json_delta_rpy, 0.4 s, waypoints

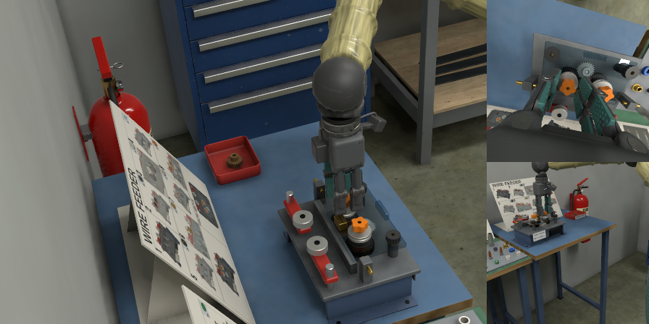R 790 -190 143, 0 0 -100, 35 94 0, 36. Camera 1400 611 1009, -37 -70 -61, -84 54 -11

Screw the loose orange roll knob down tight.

{"arm": {"position": {"x": 0.3, "y": -0.5, "z": -0.5}, "rotation": {"roll": 0.1, "pitch": 0.0, "yaw": -37.1}, "grip": 0.00}}
